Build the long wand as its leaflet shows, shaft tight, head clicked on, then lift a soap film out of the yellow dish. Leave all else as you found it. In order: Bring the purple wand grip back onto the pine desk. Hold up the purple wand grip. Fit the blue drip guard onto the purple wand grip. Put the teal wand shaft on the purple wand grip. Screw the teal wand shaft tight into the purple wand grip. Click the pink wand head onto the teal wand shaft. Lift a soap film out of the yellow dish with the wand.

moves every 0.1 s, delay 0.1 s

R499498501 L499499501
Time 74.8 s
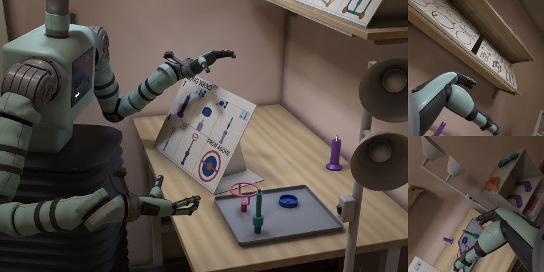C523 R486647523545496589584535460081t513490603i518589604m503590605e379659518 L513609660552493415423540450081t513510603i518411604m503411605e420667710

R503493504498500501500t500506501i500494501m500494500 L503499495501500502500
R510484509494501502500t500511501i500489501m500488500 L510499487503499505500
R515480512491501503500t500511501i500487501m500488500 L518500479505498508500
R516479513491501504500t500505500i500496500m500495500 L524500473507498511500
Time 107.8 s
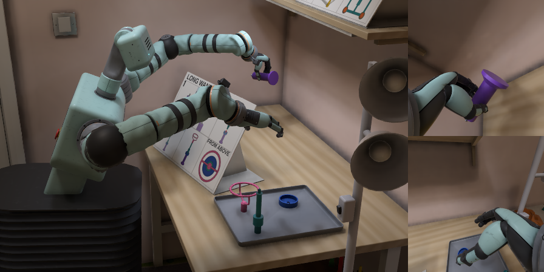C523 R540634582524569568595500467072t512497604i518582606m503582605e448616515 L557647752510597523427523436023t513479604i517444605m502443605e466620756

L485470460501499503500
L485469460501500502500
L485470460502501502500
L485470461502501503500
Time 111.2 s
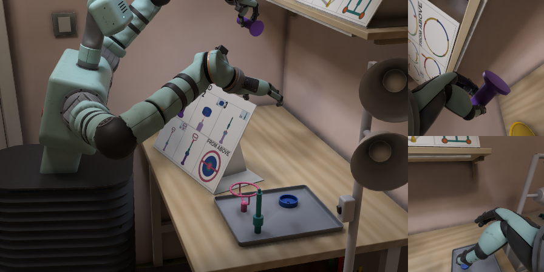C523 R539611582524568569595499467072t512497604i518582606m503582605e453610513 L537586700500592539420524445023t509478604i518444605m504442606e461564718

R500482501e503485503 L500482502e499483494
R500482501e502485503 L500483502e500484495
R500482501e502484503 L500483501e500484495
R500484501e502484503 L501484501499500501500e501485494
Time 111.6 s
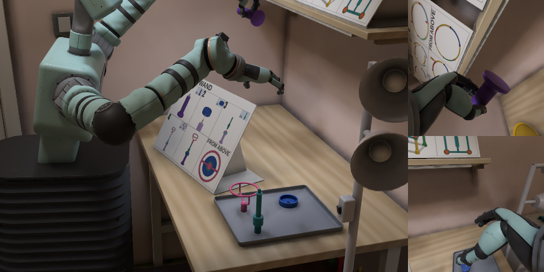C523 R539603582524568569595499468072t512497604i518582606m503582605e453602514 L538578700500592539420524445023t510478604i518444605m504442606e459555716

R500490501500500501500e501487503 L501490501e502488496
R500496501e502494502 Lt510457475e503496499
R500499501 L500500501
hold
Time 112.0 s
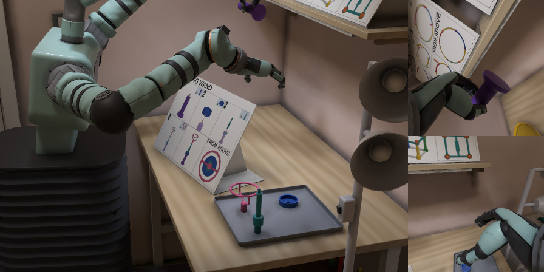C523 R540600582523569569595500468072t512497604i518582606m503582605e453596515 L538575700499592538420522444023t511479604i518444605m503443605e459549715

hold
hold
hold
B495494504
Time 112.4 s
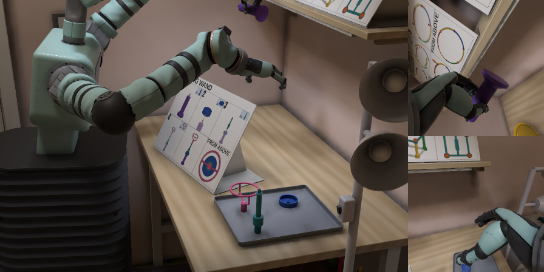C523 R540601582523569569595500467072t512497604i518582606m503582605e453597515 L539575700499592538420522445022t514479604i517444605m503444605e460550715

B486484513
B476473522
B470465527
R494497493 B466460530
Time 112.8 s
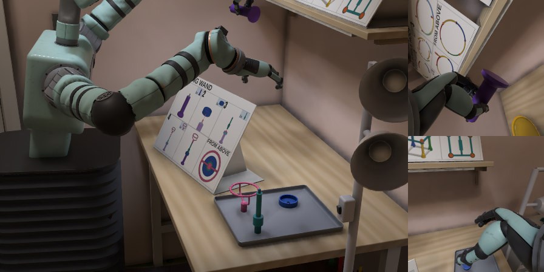C523 R537600581520569570596500472072t512497604i518582606m503582605e452596510 L530576699497593538423522441022t514479604i517444605m503444605e451550710

B467461531
B471466527
B478474520
R503499507499500500500 Lt504456475m501517492 B488486511
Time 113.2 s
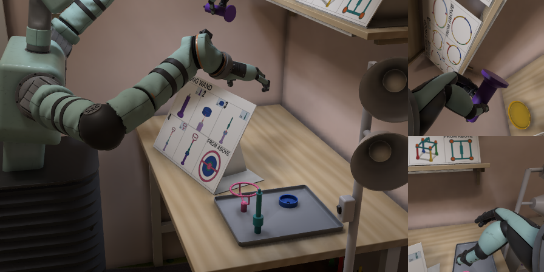C523 R528600573514568572598500480072t512497604i518582606m503582605e452597498 L510574690494592538428523434022t514479604i517444605m503444605e433550697

hold
hold
R498498503
hold
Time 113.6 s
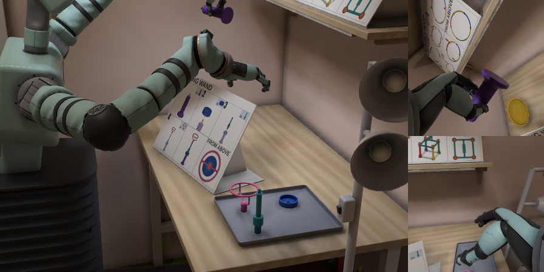C523 R528601575513569571598500482072t512497604i518582606m503582605e453597496 L510576692493592537429522433023t514479604i518444605m504444605e429551694

L495495495
hold
hold
hold
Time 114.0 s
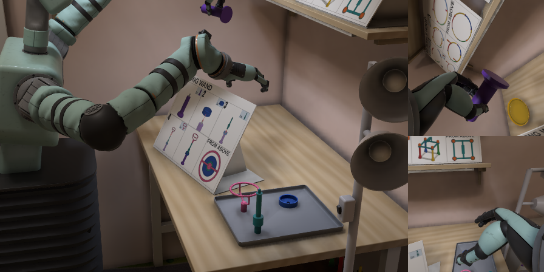C523 R527600574514569571598500482072t512497604i518582606m503582605e451597495 L509575690494592538429523433023t514479604i518444605m504444605e429550694

hold
hold
L498502501503504501500
L499507504506509502500
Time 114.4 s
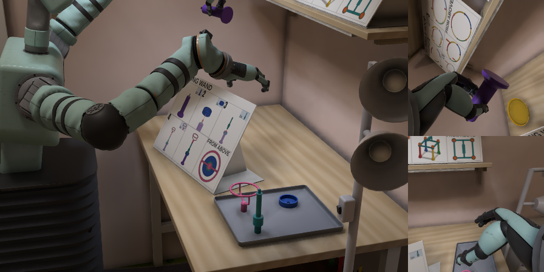C523 R528600574513569571598500482072t512497604i518582606m503582605e452597495 L509575691494592538428523434022t514479604i518444605m504444605e429550694

L500511506507512503500
L500513506508514504500
L500513504508515504500
L500513501508516503500
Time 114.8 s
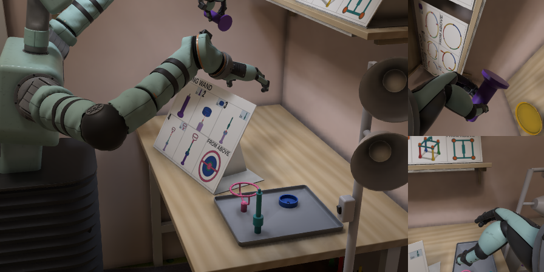C523 R528600574513569571598500482072t512497604i518582606m503582605e452597495 L510581694498586550416525452023t514479604i518444605m504444605e428553700

L500513499508516503500
L499514497508516503500
L499514496508516502500
L499515495508516502500
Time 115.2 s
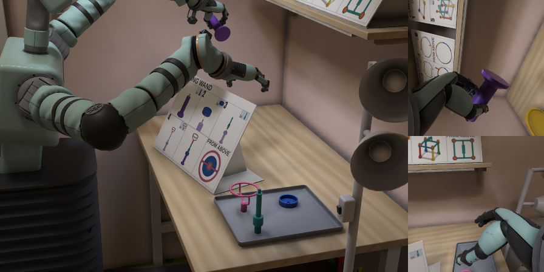C523 R528600574513569571598500482072t512497604i518582606m503582605e451597495 L511587693508579561406526479023t514479604i518444605m504444605e426556707

L499516493508516502500
L499517491508516501500
L498518489507516501500
L497518488507516501500
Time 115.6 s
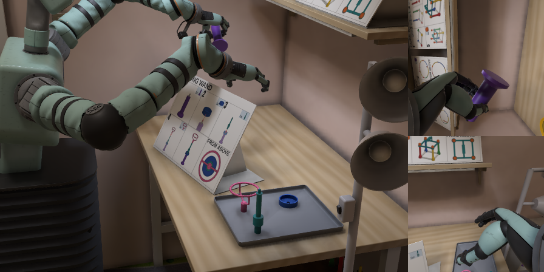C523 R528600574513569571598500482072t512497604i518582606m503582605e452597495 L512595689522571567403525506023t514479604i518444605m504444605e425561713

L497518486507516500500
L497519485506515500500
L497516486505512500500
L497514487504510499500
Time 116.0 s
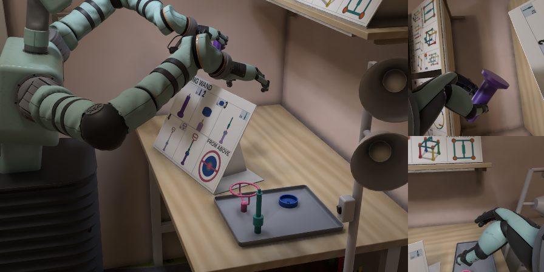C523 R528600574513569571598500482072t512497604i518582606m503582605e452597495 L512604683538564567407522531023t514479604i518444605m504444605e425566716

L496517484505512499500t503456475e504507501
L495522479507515498500
L494527474508516497500
L493529470507516497500
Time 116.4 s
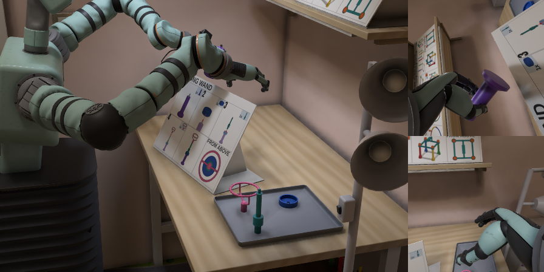C523 R528600574513569571598500482072t512497604i518582606m503582605e452597495 L511613674552556564416520551023t511479604i518444605m505443605e427569717

L492531467508515497500
Re502503501 L491533464508514496500e521521487
L490534463508513495500t510457476m499520492e523523482
L489534463508512494500e523526481
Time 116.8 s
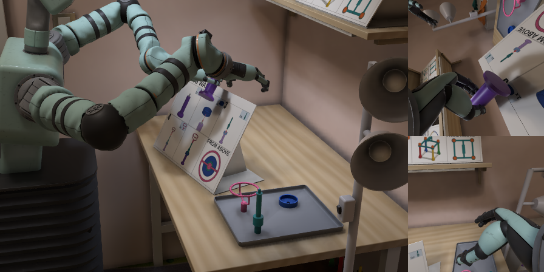C523 R528601574513569571598500482072t512497604i518582606m503582605e452597495 L508628658569545557431517570022t508478604i518445605m505442605e435578713

L487533463508510494500e523531478
L487534463508509494500e523534472
L487533463507507493500e521534469
L486533463508506493500
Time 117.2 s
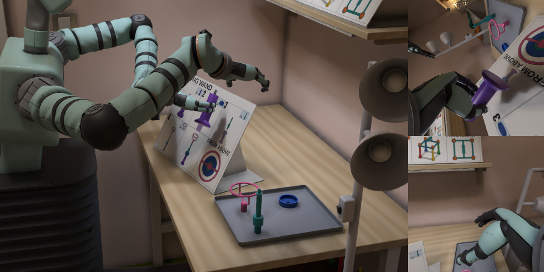C523 R528600574513569571598500482072t512497604i518582606m503582605e452597495 L504643641580531550444513582022t512479604i517444605m502443605e445591703

L486534464509504493500
L486534464509503492500
L485535464509501491500e505544458
L484536465510500491500e500544455
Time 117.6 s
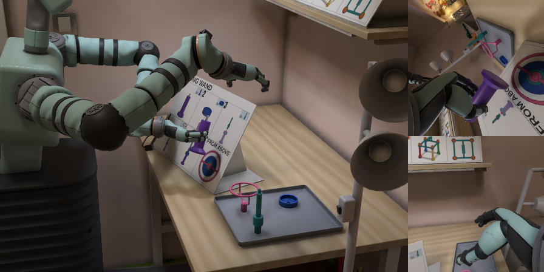C523 R528600574513569571598500482072t512497604i518582606m503582605e452597495 L498658624586515549449508586022t513479604i517444605m502444605e452610687

L484536466511498491500e493546455
L485536469512496490500e487547454
L488533474512494490500e481544458
L491528480511493490500e477542466
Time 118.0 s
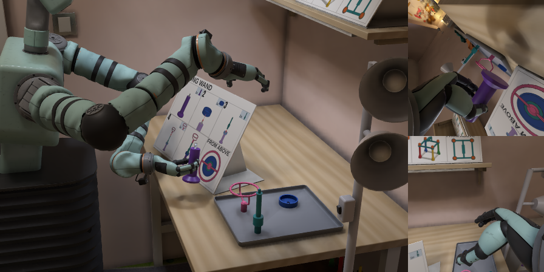C523 R528600574513569571598500482072t512497604i518582606m503582605e452597495 L492674609584492554446501584022t513479604i517444605m502444605e449631667

L494520489509493493500e480532476
L496512497506495496500e486519486
L499505500503498498500
L499501501
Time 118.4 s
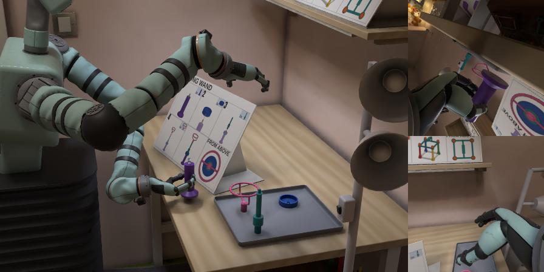C523 R528600574513569571598500482072t512497604i518582606m503582605e452597495 L490682605577477560438498578022t513479604i517444605m502444605e440646656

L499499501
hold
hold
hold
L499505501e496507499
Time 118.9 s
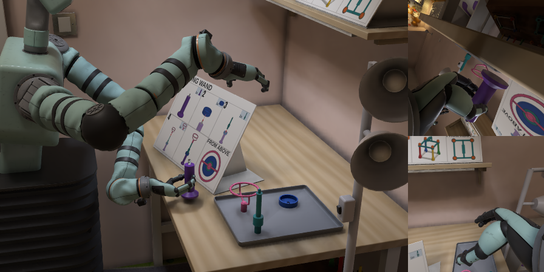C523 R528600574513569571598500482072t512497604i518582606m503582605e452597495 L490682605577477560438497578022t513479604i517444605m502444605e440646656

L499511501e491512498
L499510501e492511498
L499506501t505456475e494507498
L498503501e497504498
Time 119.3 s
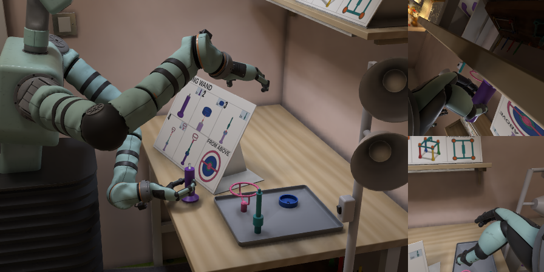C523 R528600574513569571598500482072t512497604i518582606m503582605e452597495 L490686605577477560438498578022t513479604i517444605m502444605e437650655

Le499501499
R499499501 L499500501
hold
Lt503464484i500523490m502514494
Lt501487497i500508498m501505499
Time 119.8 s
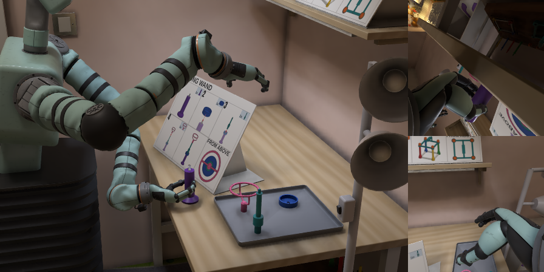C523 R528600574513569571598500482072t512497604i518582606m503582605e452597495 L490687605577477560438498578023t511479604i517444605m502444605e436651655

Lt500501500i500499500m500499500
Lt500501500i500499500
Lt500501500i500498500m500498500
Lt501501500i500498500m500498500
Lt501505499i500495500m500495500
Lt501509499i500490500m501490499
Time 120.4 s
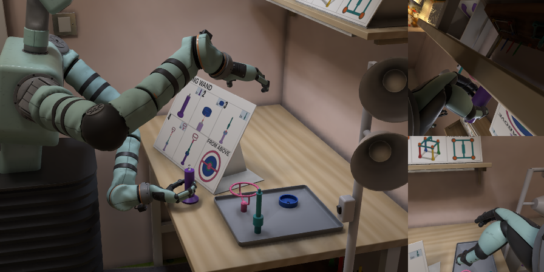C523 R528600574513569571598500482072t512497604i518582606m503582605e452597495 L490687605577477560438497578029t511482605i517441605m501441606e436651655

Lt501512500i500485500m501486500
Lt501511500i500487500m501488500
Lt500506500i501494500m501493500
hold
